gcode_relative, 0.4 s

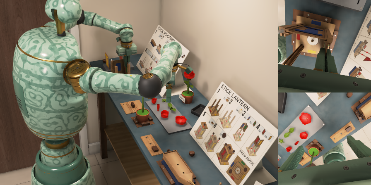R 460 -312 234, 0 0 -100, -58 -82 0, 110. L 535 260 109, 1 1 -100, 99 -15 1, 3. Base. Camera -393 -1575 1143, 41 75 -51, 88 -48 0

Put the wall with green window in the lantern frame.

T2 G91 G1 X0.2 Y-0.1 Z17.3 A-0.2 B-0.2 C0.0 S19.3
